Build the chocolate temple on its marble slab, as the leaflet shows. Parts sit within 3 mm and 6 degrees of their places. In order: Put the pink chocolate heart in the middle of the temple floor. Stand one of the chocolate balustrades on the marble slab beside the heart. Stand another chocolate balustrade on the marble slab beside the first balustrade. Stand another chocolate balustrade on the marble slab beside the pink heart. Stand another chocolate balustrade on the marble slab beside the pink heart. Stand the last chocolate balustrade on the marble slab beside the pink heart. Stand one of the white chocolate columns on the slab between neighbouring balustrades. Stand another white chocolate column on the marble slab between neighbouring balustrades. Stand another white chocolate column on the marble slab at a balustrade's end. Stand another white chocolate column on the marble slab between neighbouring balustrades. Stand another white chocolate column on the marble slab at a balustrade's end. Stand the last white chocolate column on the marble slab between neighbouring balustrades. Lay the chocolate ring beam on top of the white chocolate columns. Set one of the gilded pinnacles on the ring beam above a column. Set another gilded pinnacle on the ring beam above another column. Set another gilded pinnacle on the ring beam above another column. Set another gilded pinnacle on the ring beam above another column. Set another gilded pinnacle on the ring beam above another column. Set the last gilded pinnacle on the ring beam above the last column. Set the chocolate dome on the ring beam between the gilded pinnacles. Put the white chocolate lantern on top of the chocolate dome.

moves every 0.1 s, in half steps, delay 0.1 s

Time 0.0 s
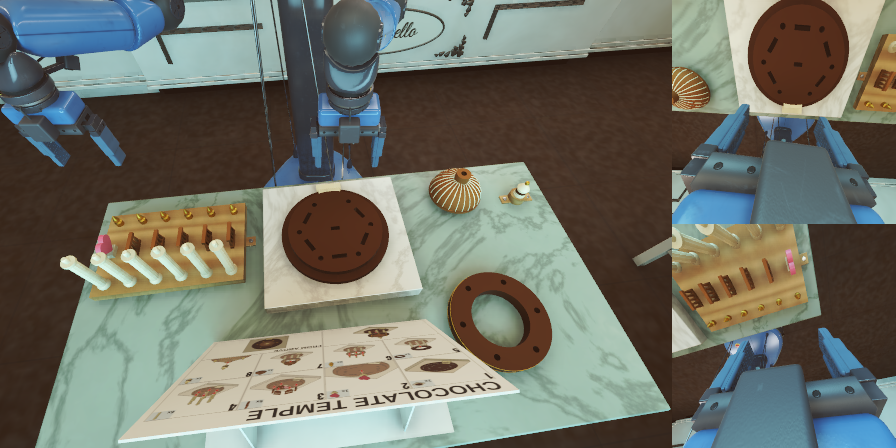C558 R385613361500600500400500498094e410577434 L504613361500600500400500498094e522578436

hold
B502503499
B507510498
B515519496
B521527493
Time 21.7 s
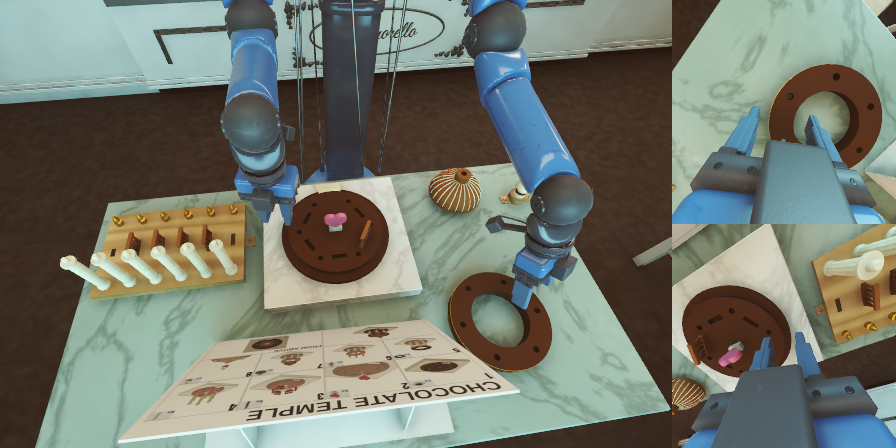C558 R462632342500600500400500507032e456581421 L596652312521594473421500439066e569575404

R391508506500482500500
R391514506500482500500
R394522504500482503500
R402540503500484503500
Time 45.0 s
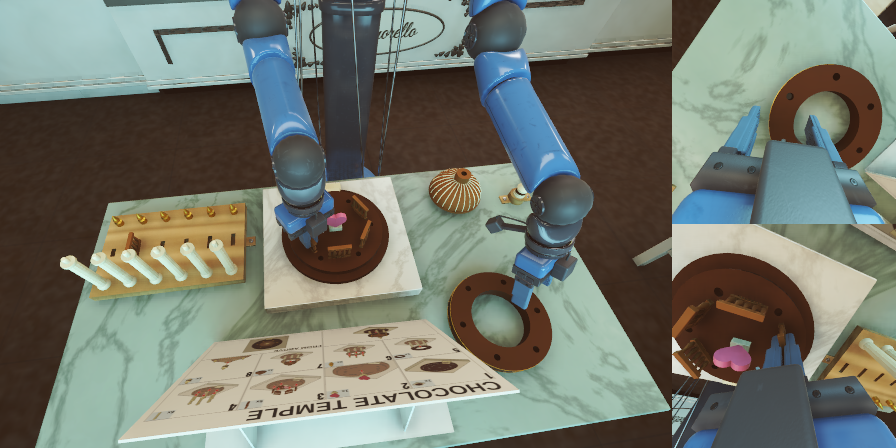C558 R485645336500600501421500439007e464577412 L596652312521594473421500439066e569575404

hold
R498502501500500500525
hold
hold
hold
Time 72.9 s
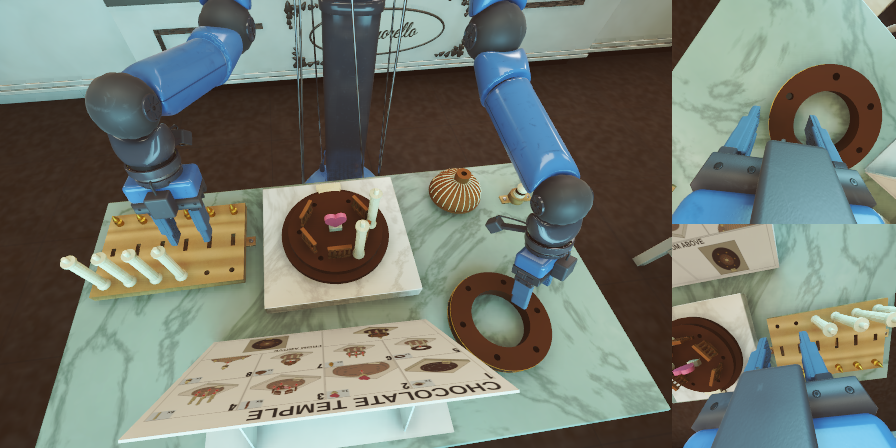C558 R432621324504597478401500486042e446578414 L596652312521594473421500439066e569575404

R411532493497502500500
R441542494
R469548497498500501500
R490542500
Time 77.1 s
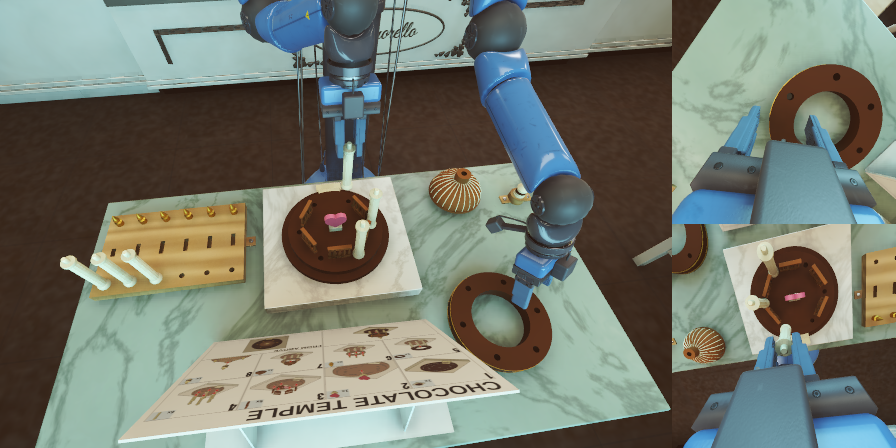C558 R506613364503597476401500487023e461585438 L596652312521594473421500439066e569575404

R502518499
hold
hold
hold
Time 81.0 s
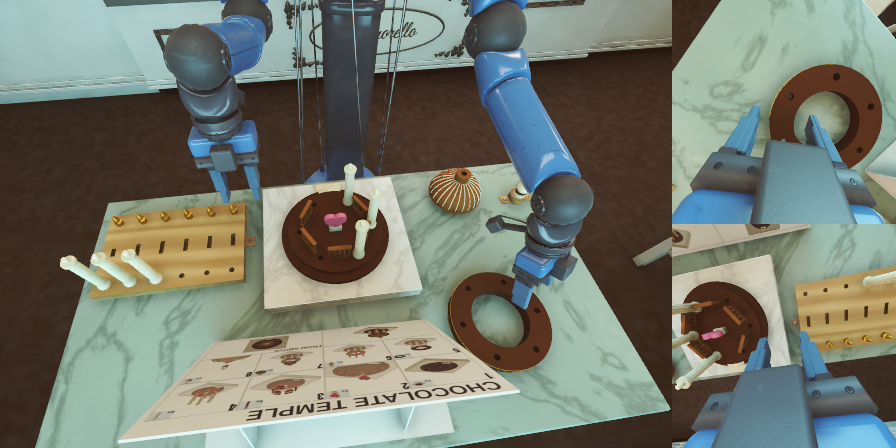C558 R449617340503598482401501486042e452583428 L596652312521594473421500439066e569575404

R402512459501500502500
R402512459504500502500
R403512458
R403514458501502502500
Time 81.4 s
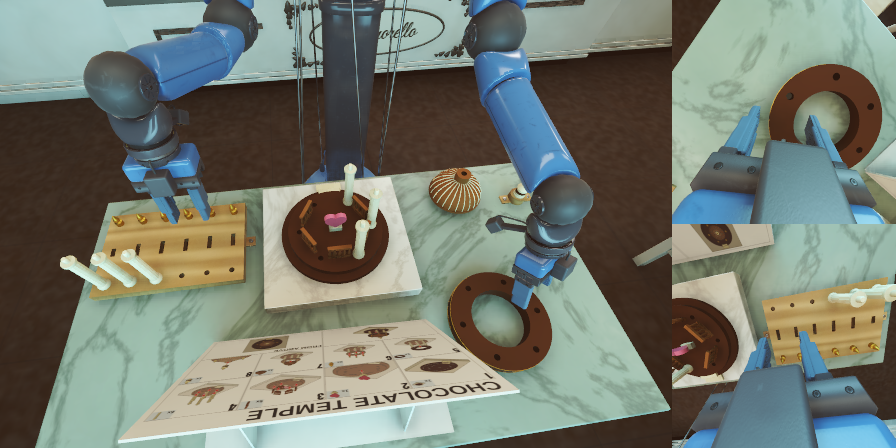C558 R430620332503599484401501486042e446580417 L596652312521594473421500439066e569575404

R402516459503502503500
R405520459
R413528463501500502500
R440542474
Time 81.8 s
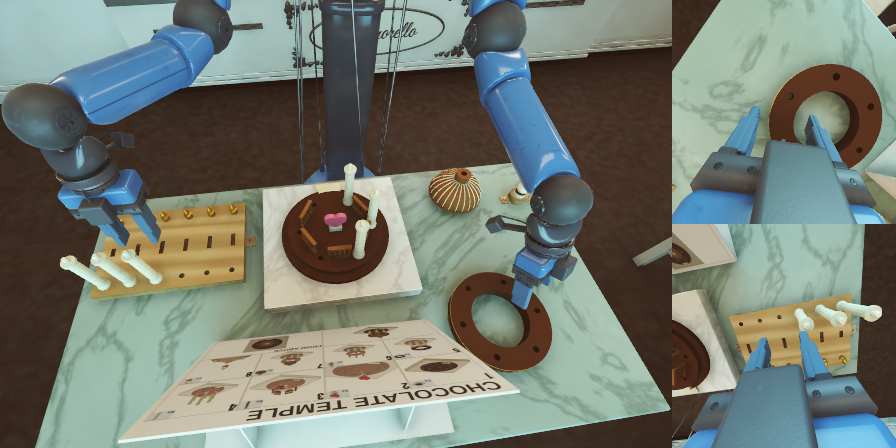C558 R407626322502599486401500487042e437573406 L595652312521594473421500439066e569575404

R467550485501500502500
R488544495
R499530498
R502516499
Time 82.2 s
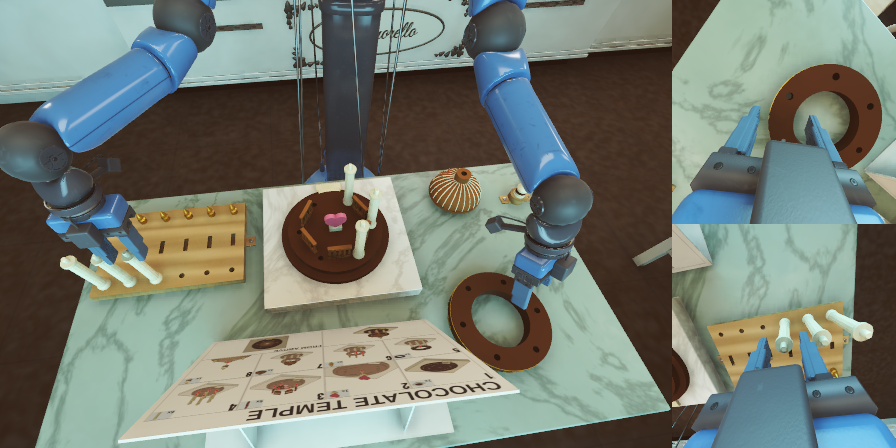C558 R405634321502599486401500487042e434571403 L596652312521594473421500439066e569575404

hold
R500500500
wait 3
R501500502500500500476
hold
hold
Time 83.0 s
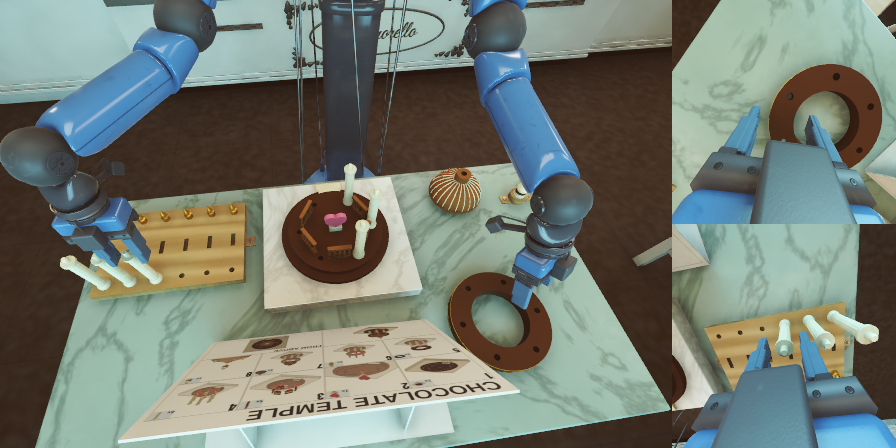C558 R405635321502599486401500487042e434571403 L596652312521594473421500439066e569575404

hold
hold
hold
hold
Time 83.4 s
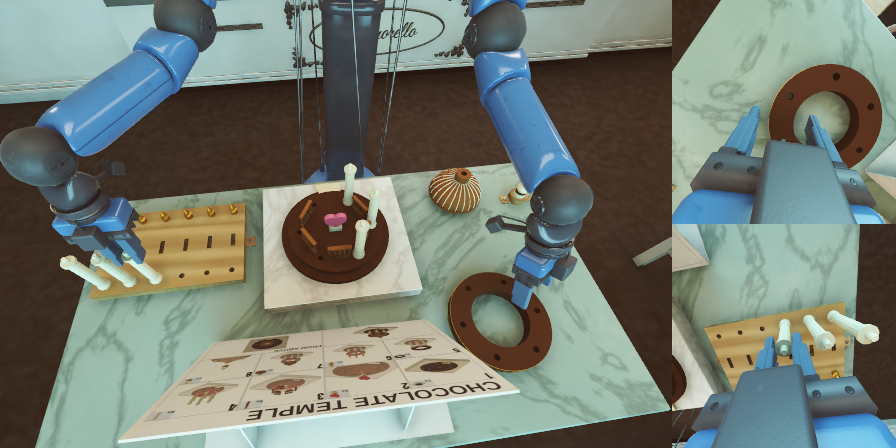C558 R405635321502599486401500487023e434571403 L596652312521594473421500439066e569575404

hold
R500492500
R500480500
R508468501
R524456504
R548450505
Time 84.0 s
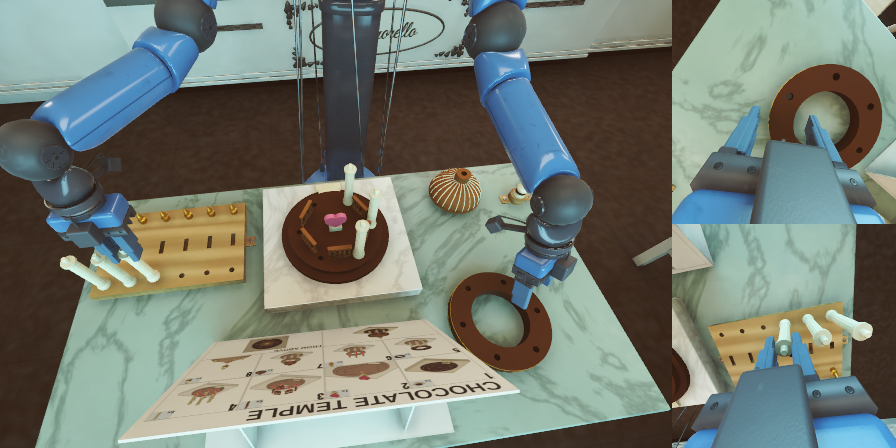C558 R407628321502599486401500487023e435572404 L595652312521594473421500439066e569575404

R575456506
R592466508
R597474508
R599476507
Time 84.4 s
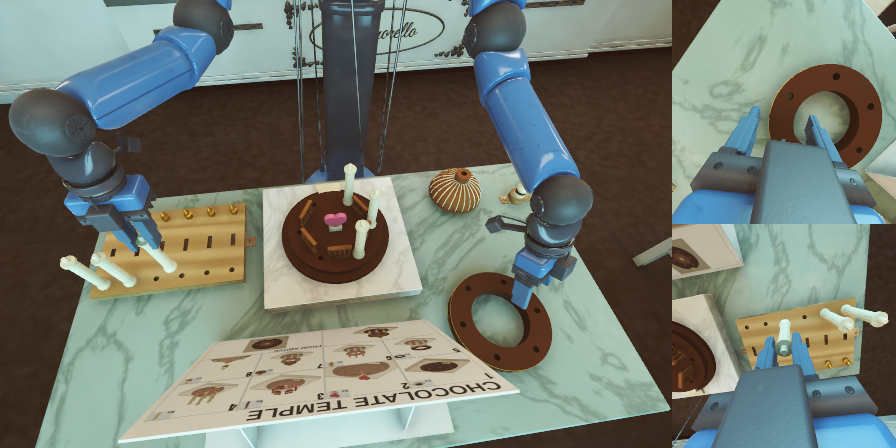C558 R426620323501599486401499487023e443575408 L596652312521594473421500439066e569575404

R599478507
R597480508
R597478508
R600478508
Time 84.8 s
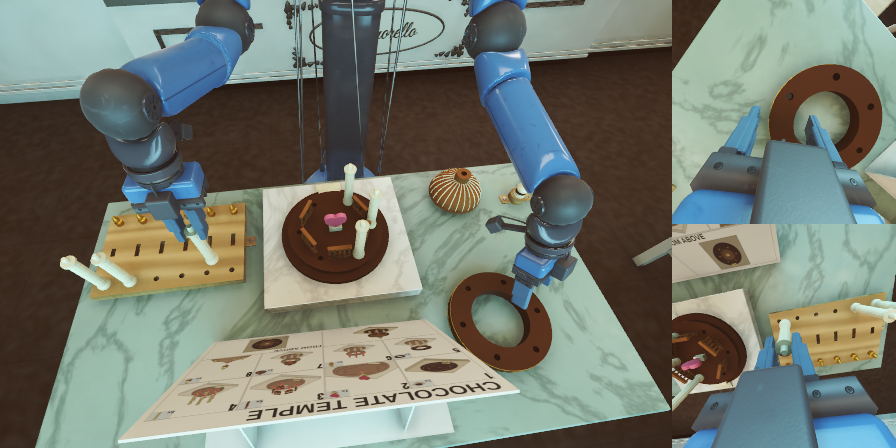C558 R447615324501599486401499487023e451577410 L595652312521594473421500439066e569575404

R600478508
R597478508
R599478507
R599480507
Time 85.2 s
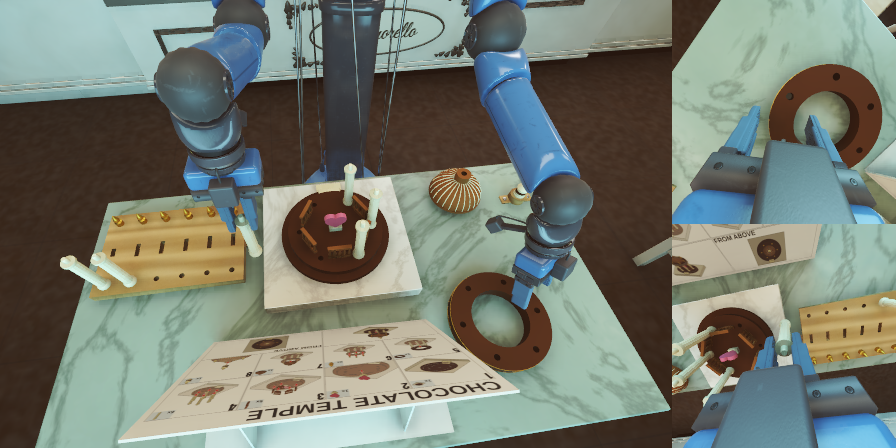C558 R467611326501599486401499487023e459577410 L596652312521594473421500439066e569575404

R599484507
R589494507
R572510506
R545522504
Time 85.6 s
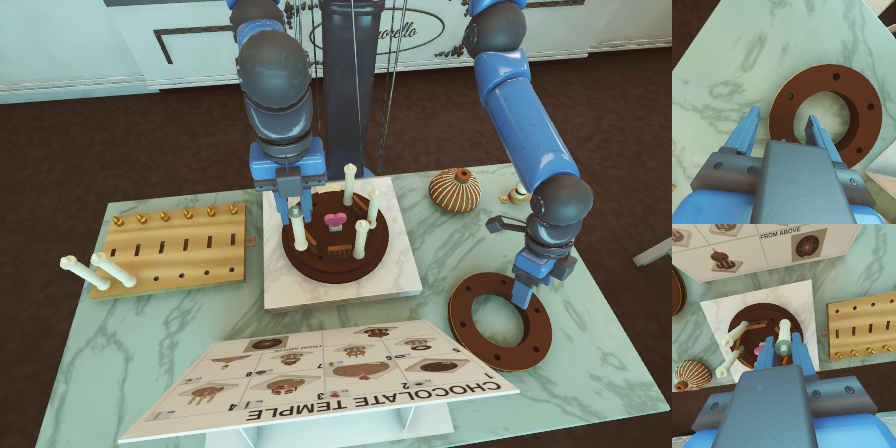C558 R489610328501599486401499487023e466575409 L596652312521594473421500439066e569575404

R520524502
R504520502
hold
R498502501
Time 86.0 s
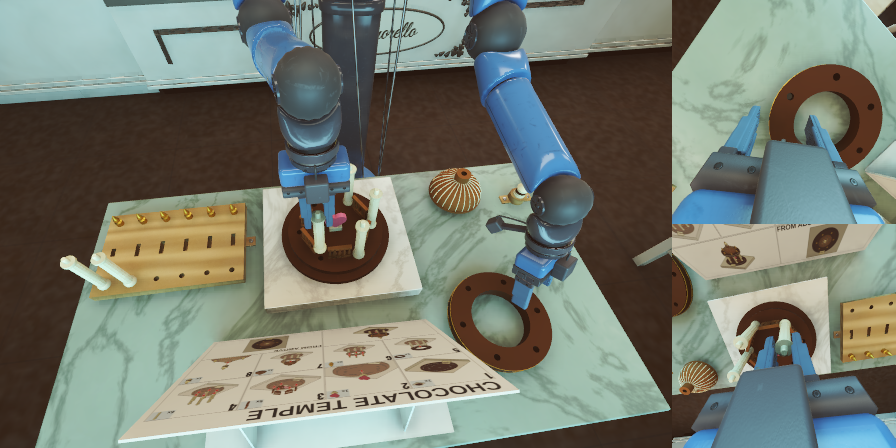C558 R491614328502599486401500487023e466576410 L596652312521594473421500439066e569575404

hold
hold
hold
R500508500
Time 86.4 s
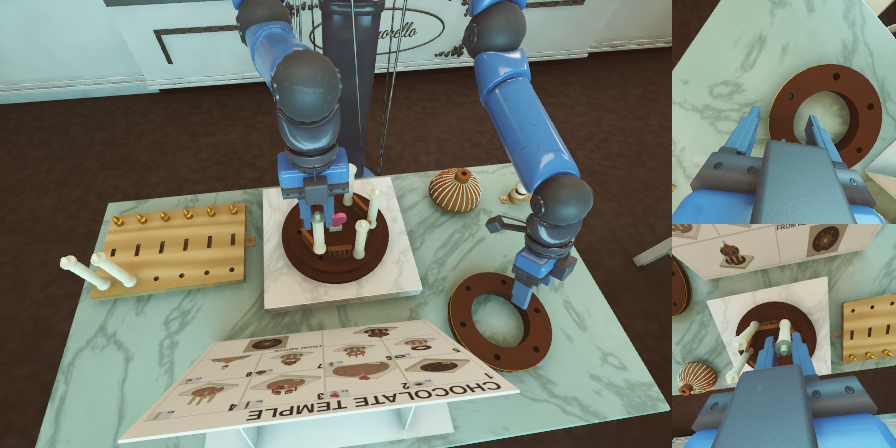C558 R491614328502599486401500487023e466576410 L596652312521594473421500439066e569575404

R500520503
R500530503
R500534500
R500530500
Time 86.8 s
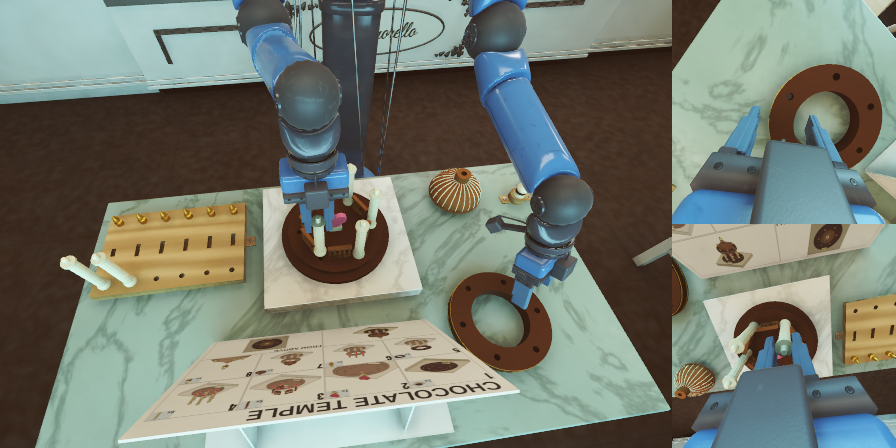C558 R491620328502599486401500487023e466576411 L596652312521594473421500439066e569575404

R500522500
R500516500
R498514501
hold
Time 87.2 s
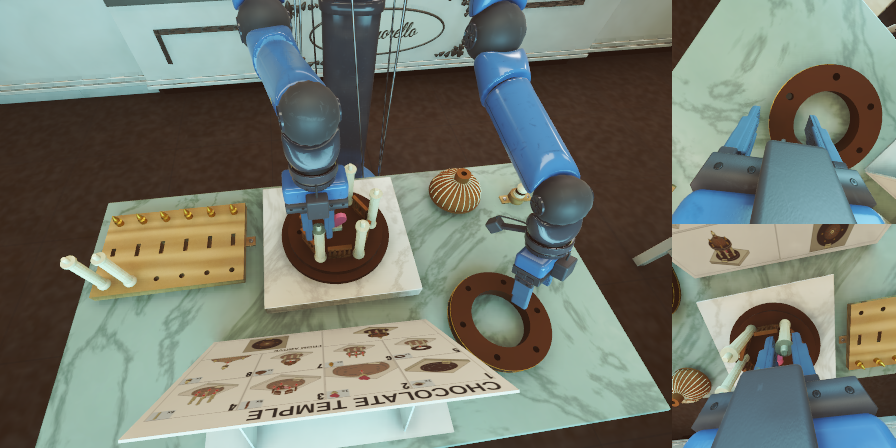C558 R491624328502599486401500487023e466577412 L596652312521594473421500439066e569575404

hold
R501500502
hold
hold
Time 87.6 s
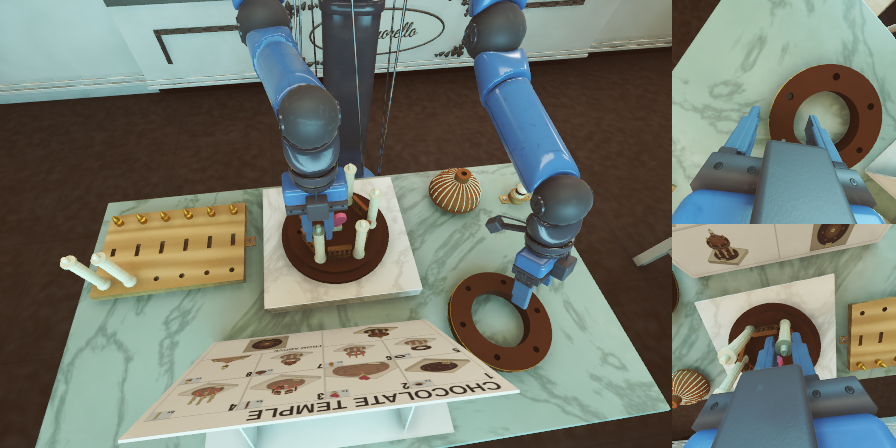C558 R491624328502599486401500487023e466577412 L596652312521594473421500439066e569575404

hold
R500500500499500498519
hold
hold
hold
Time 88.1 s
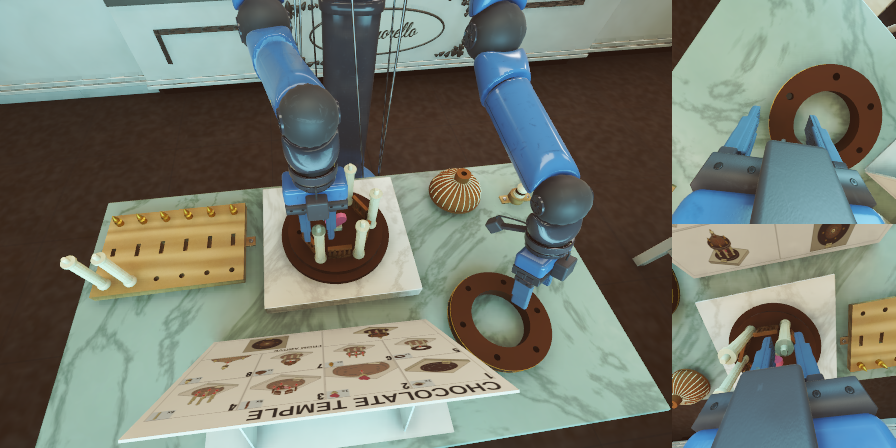C558 R491625328502599486401500487042e465577412 L596652312521594473421500439066e569575404

R500500500
hold
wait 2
R500486500
R497470500
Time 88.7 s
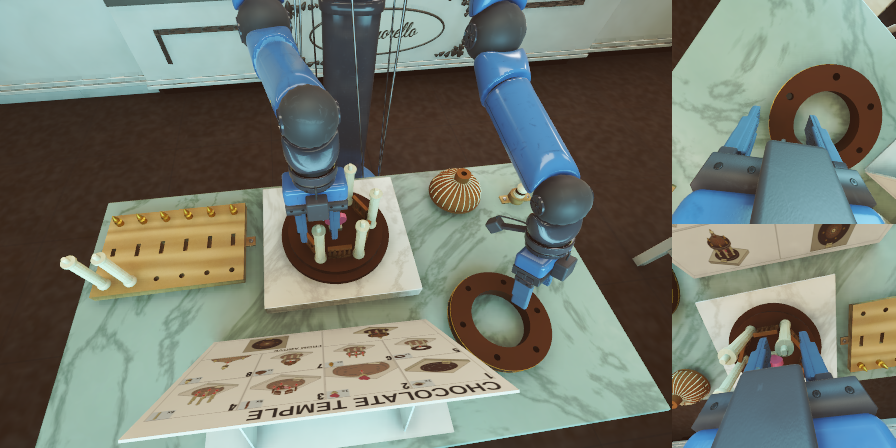C558 R491623328502599485401500487042e465577412 L596652312521594473421500439066e569575404

R487452500
R470442499
R439456495497500500500
R410476491
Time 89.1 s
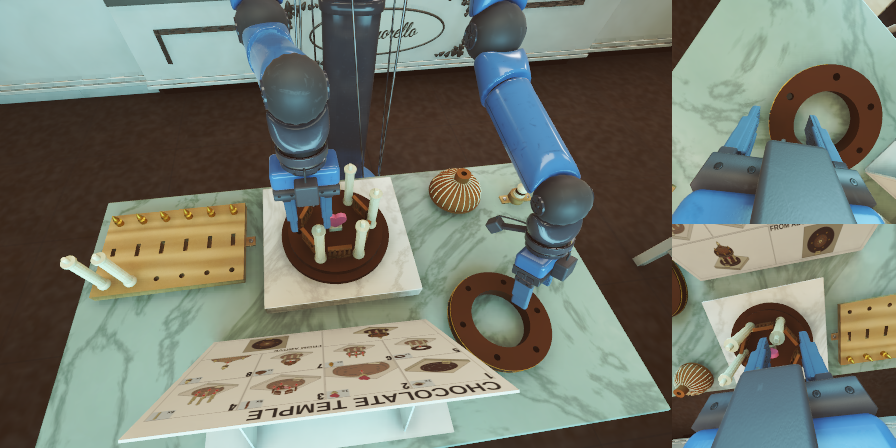C558 R484613328502599484401500487042e463577411 L596652312521594473421500439066e569575404

R394494491497500500500
R391506491494500499500
R393514492494500499500
R394514491496500501500
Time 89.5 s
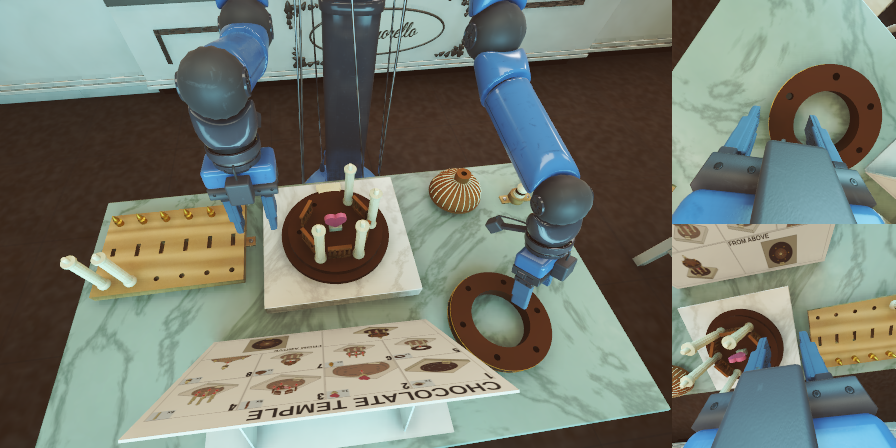C558 R461614325503598481401501486042e455578413 L595652312521594473421500439066e569575404

R394512491496500501500
R394512491496500501500
R393514489496500501500
R393514489494500499500
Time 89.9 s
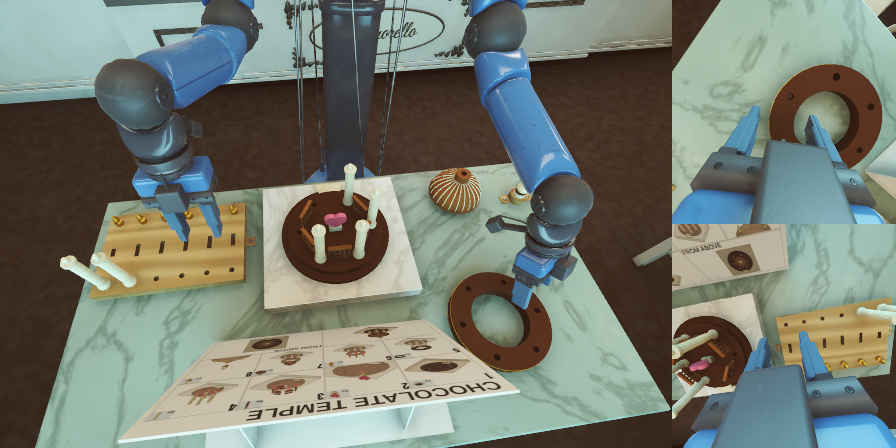C558 R437617323504598478401500486042e447578413 L596652312521594473421500439066e569575404

R393514492494502499500
R393512492496502501500
R394512491494500502500
R394516491493500501500
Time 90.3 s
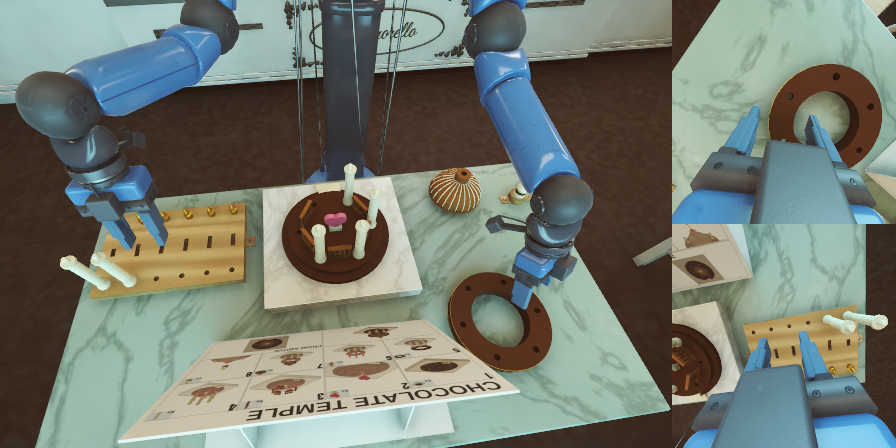C558 R414620321504597474401500487042e439576410 L596652312521594473421500439066e569575404

R397522491
R404530491496500501500
R432542493
R462548498
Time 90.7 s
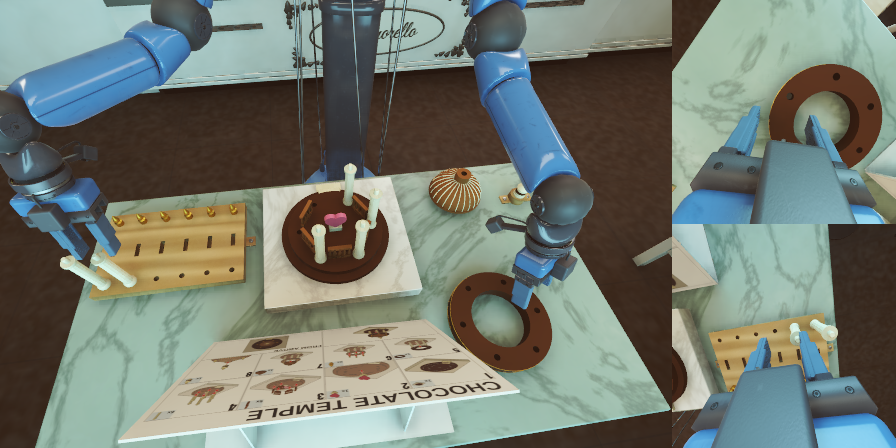C558 R394627319504596471401500486042e430571406 L595652312521594473421500439066e569575404

R487542500
R500532500
R503518500
hold
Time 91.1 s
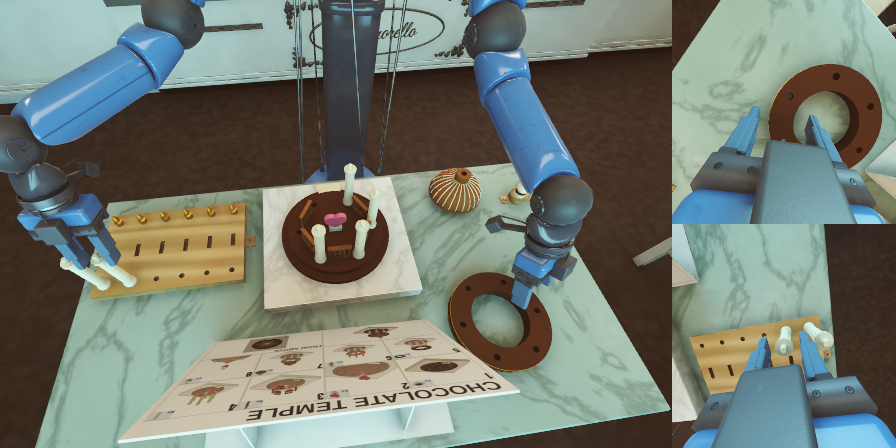C558 R392635319504596471401500486042e428570405 L596652312521594473421500439066e569575404

hold
hold
hold
R500500500500500500476
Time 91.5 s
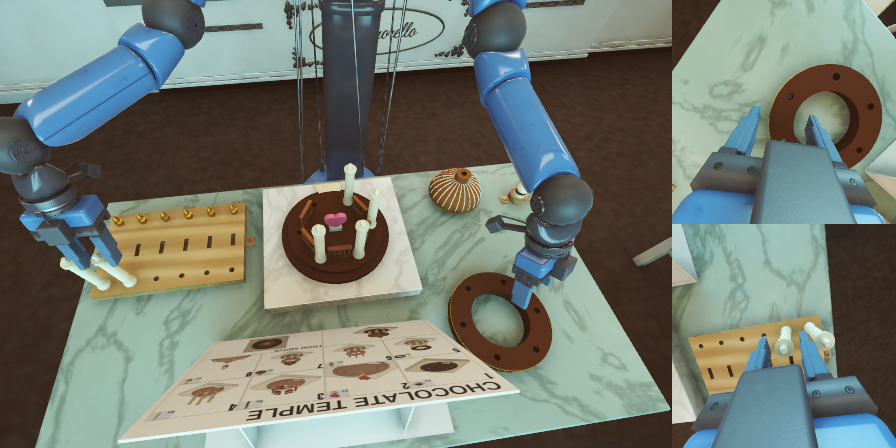C558 R392635319504596471401500486042e429570405 L596652312521594473421500439066e569575404

hold
R500498500
hold
hold
hold
